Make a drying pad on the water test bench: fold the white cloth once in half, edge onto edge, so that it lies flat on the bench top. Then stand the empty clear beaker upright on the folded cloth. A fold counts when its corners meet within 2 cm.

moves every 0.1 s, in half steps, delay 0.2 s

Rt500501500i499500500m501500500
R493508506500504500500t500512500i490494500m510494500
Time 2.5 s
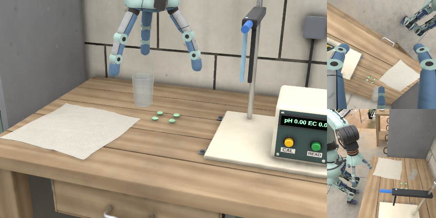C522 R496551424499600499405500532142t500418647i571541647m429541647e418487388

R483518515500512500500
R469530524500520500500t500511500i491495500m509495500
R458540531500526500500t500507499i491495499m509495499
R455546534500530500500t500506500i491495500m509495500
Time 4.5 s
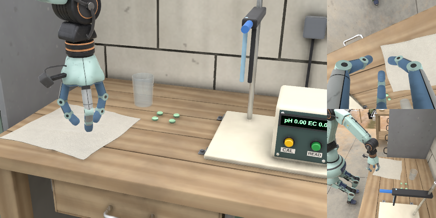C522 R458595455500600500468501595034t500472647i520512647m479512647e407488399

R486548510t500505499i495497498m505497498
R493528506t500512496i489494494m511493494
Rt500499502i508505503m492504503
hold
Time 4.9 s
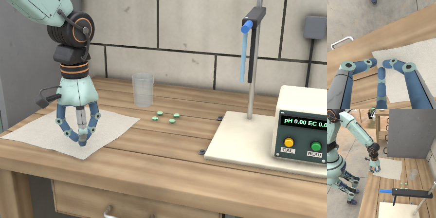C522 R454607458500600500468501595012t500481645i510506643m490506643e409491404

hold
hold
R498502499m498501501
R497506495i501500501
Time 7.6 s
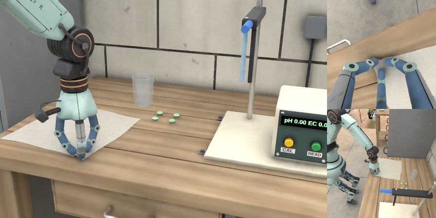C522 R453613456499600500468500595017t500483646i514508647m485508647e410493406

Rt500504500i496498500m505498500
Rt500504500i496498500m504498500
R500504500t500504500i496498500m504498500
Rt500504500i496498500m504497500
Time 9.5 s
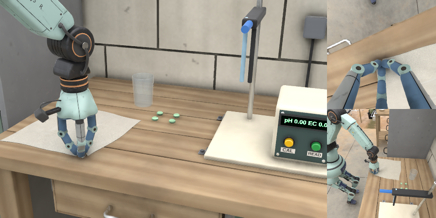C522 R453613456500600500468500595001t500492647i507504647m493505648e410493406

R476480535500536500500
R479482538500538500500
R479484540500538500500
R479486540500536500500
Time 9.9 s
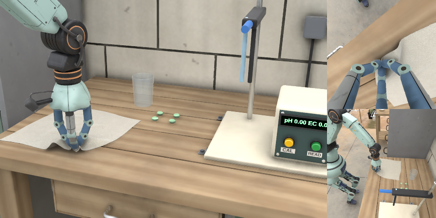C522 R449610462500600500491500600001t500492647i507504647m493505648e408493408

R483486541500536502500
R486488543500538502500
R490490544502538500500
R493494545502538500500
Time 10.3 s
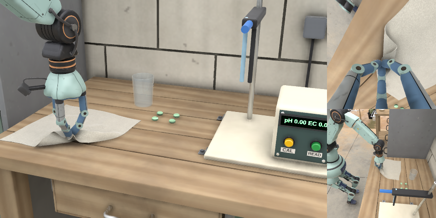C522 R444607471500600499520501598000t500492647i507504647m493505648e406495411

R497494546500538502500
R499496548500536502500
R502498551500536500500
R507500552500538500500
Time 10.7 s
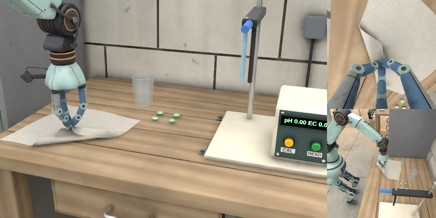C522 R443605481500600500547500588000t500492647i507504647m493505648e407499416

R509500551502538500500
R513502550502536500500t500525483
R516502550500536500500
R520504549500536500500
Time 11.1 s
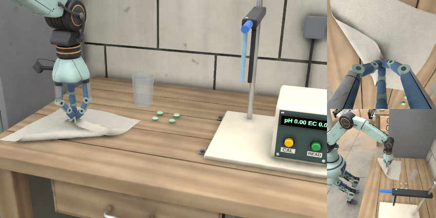C522 R444604492500600500570500572000t500493647i507504647m493505648e408505422

R524504546502536500500
R527506541502538500500
R528506538502538501500
R531506532500536502500
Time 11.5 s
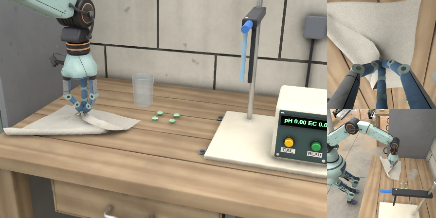C522 R448605503500600499587500550000t500493647i507504647m493505648e411516429

R533506525500538500500
R534506514502538500500
R538506505502536500500
R540506496500536500500
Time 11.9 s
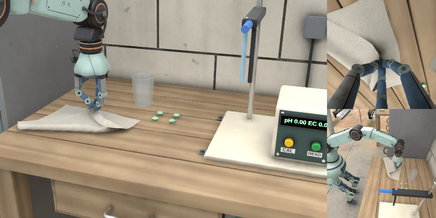C522 R455606510499600499597501523000t500493647i507504647m494505648e416527435

R541508492500536500500
R544506485500538500500
R544506479500538500500
R543504473500536500500
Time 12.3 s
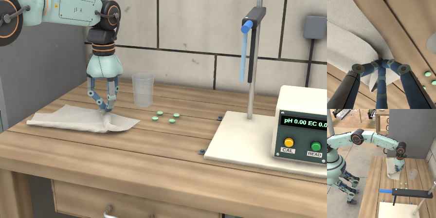C522 R464608510499600500600501495000t500493647i507504647m494505648e421534435

R544506470500536498500
R540504471500534498500
R533504475500528500500
R521502485500516500500
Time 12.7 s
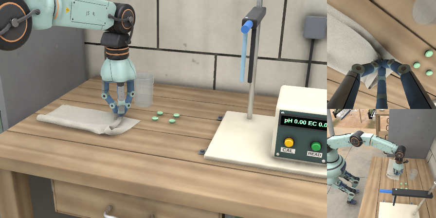C522 R473609504500600500595500467000t500493647i507504647m494505647e425534433

hold
hold
hold
hold
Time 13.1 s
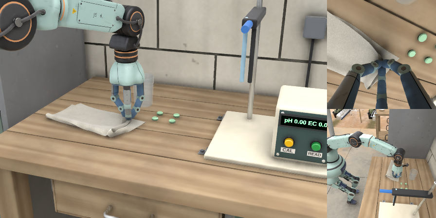C522 R478610501500600500589500455000t500493647i507504647m494505647e428534431

hold
R484496504500486500500
R469490508500472500500
R461488508500466500500
R460488506500464500500
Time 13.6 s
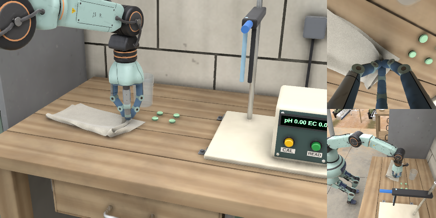C522 R477609501500600500591500459000t500493647i507504647m494505647e427533431

R462490503500464500500
R467490500500468500500
R481494499500480500500
hold
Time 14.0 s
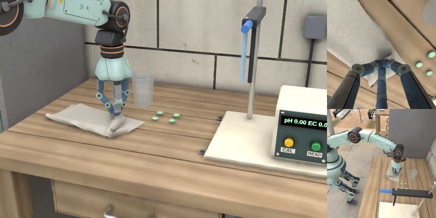C522 R468607502500600500599500484000t500493647i507504647m494505647e422527431

hold
hold
R484496494500486500500
R470492487500472500500
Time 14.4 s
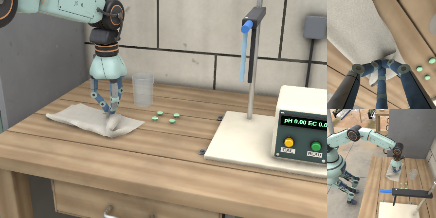C522 R466606502500600500600500493000t500493647i507504647m494505647e420524430

R465490482500466500500
R468492479498464500500
R469492475498462500500
R470492470500462500500
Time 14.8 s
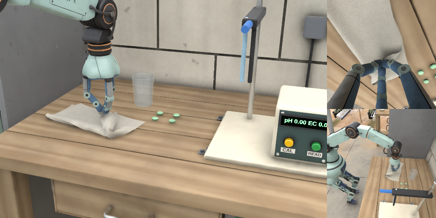C522 R461605500500600500599500510000t500493647i507504647m494505647e417518428

R469492466500462500500
R470496464500464500500
R472498464498464500500
R472498462498464500500
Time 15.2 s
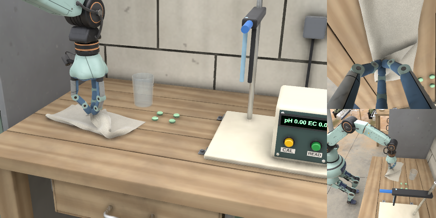C522 R454603494500600500592500539000t500493647i507504647m494505648e413509423

R473498459500464500500
R473498457500462500500
R475500459498462500500
R478504460498462500500
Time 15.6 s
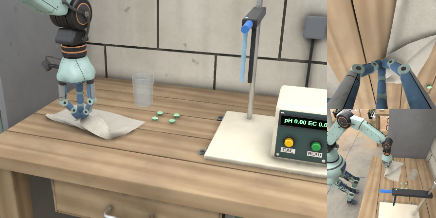C522 R448603485500600500578500562000t500493647i507505647m493505648e409501418

R482504461500464500500i469481473
R486504458500464500500
R490506459498462500500
R495508462498462500500
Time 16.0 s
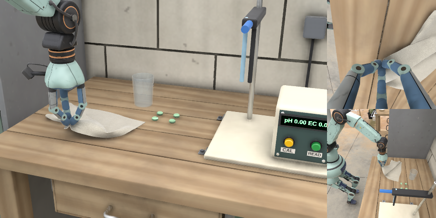C522 R443603476500600500557500582000t500493647i506505647m493504648e405495412

R502508465498464500500
R506508466500464500500
R513508468500462500500
R519510470500462498500
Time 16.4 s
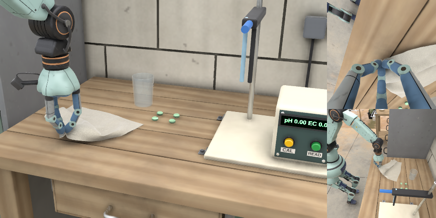C522 R441605468500600500532500595000t500493647i506505647m493504648e404492408

R526510473500462498500
R531510474500464500500
R534512473498462500500
R537512474498462499500
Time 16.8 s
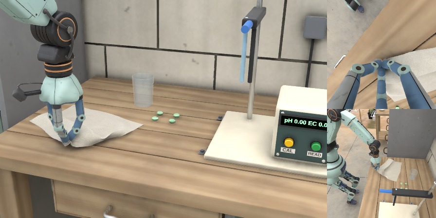C522 R445607461500600500504500600000t500493647i506505647m493504648e405491405

R536510479500466498500
R533510482500470500500
R520506489500482500500
hold
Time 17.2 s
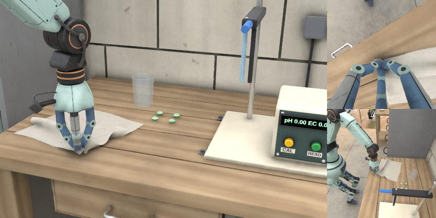C522 R453609456500600500477500597000t500493647i506505647m492504648e409492405

hold
hold
R489496513500514500500
R477492524500526500500
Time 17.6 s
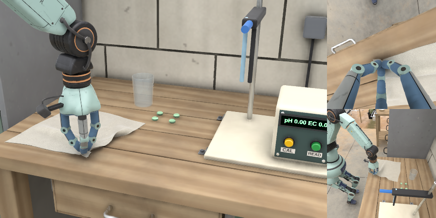C522 R455610454500600500469500595000t500493647i506505647m492504648e410492404

R473488531500532500500
R475488533500536500500
R480490534502538501500
R482492535502538501500
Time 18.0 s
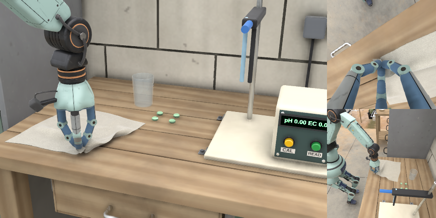C522 R452608459500600499485501599000t500493647i506505647m492504648e408492406

R484490537500536502500
R489490538500536502500
R494492541500536500500
R498494542500538500500
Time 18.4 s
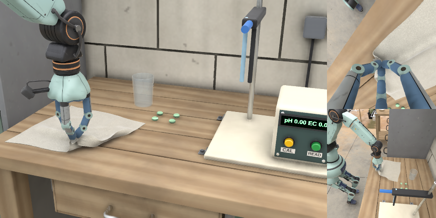C522 R448606466500600500513500599000t500493647i506505647m493504648e407493408

R500494543500536500500
R505496544502536500500
R507496544502536501500
R509498545500536502500
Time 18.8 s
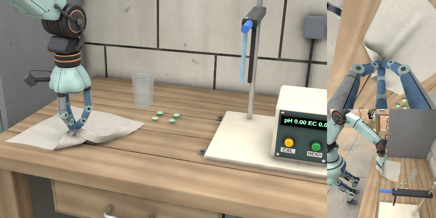C522 R447605475500600499540501592000t500493647i506505647m493504648e408497413

R512500547500536500500
R514502546500538500500
R515502546500538500500
R519502545502536500500
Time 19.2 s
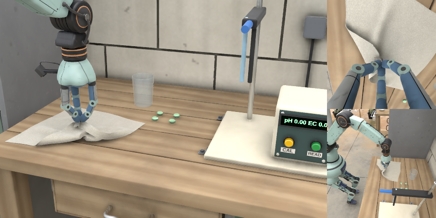C522 R449604485500600500563500578000t500493647i506505647m493504648e410502418

R521504542502536500500
R522506538500536500500
R523506534500536500500
R526506531502536500500
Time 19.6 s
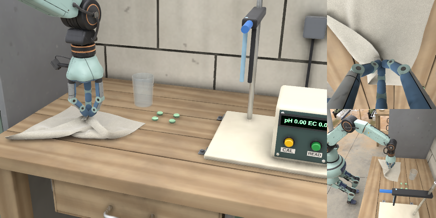C522 R453604495500600500582500557000t500493647i507504647m493504648e413511425

R529506524502536500500
R529506518500536500500
R532506511500536500500
R532506506502536500500
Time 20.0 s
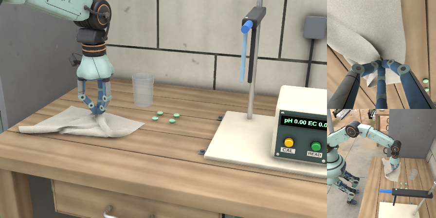C522 R459606502500600500595500532000t500493647i507504647m493504647e417519429

R534506498502536500500
R537504493500538500500
R536504489500534500500
R532504488500528500500
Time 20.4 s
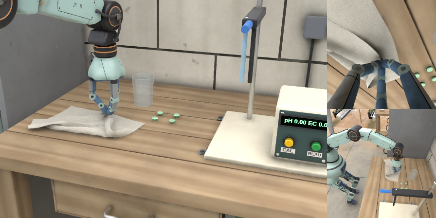C522 R466607503500600500600500505000t500493647i507504647m494504647e421525431

R518504489500518500500
R505502497
hold
hold
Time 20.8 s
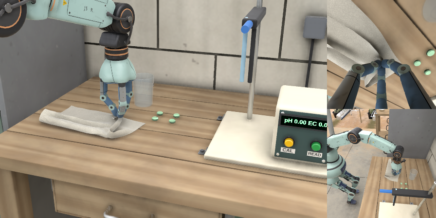C522 R472608500500600500599500484000t500493647i507504647m494504647e424528430

R508502498500508500500
R518504498500516500500
R520504497500518500500
R520504497500516500500
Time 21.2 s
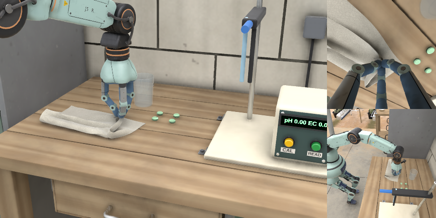C522 R473608500500600500598500479000t500493647i507503647m494504647e424528430

R512502499500510500500
R504502499500504500500
hold
hold
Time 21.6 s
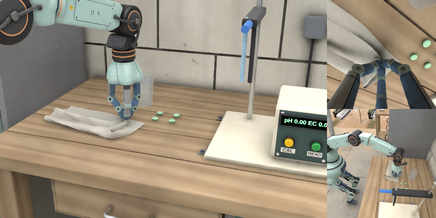C522 R477609500500600500595500470000t500493647i507503647m494503647e427531430

hold
R510500498500514500500
R517502496500526500500
R516502496500518500500
R506502499500506500500
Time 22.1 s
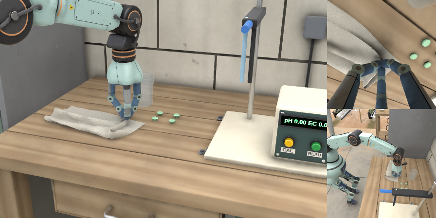C522 R477609500500600500594500466000t500493647i507503647m494503647e427531430

hold
hold
Ri469483474m530483474
Rt500515490i478488483m520488483
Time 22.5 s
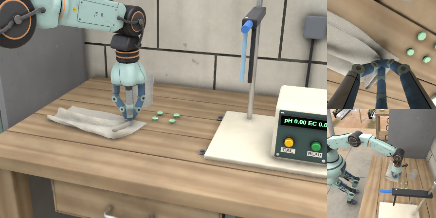C522 R479609499500600500591500459000t500493647i507503647m494503647e428533430

Rt500497497i498500495m500500495
Rt500483500i513508499m486508499
Rt500481500i516510499m482511500
Rt500483501i517510501m483511502
Rt500494500i508505501m491505501
Rm498501501
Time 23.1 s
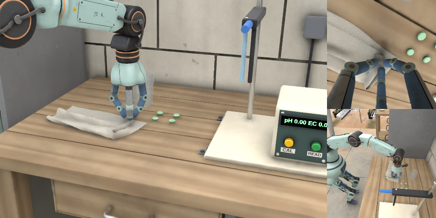C522 R479609499500600500591500459019t500480646i515508645m486508645e428533430

R500498500
R494486500
R485474498500502500500
R479476497501514498500
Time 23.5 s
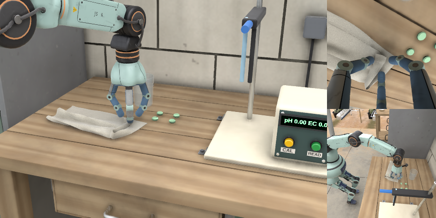C522 R479609499500600500591500459037t500474646i523513646m477513647e428533430

R476488496503526495500
R470498495503532495500
R464500495503532497500
R464500495503530497500
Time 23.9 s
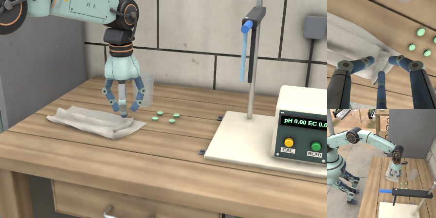C522 R475605499502600501586499450036t500474646i523513646m478513647e424525429

R468500496501526496500
R481500499500516498500
hold
R500502500500500500500
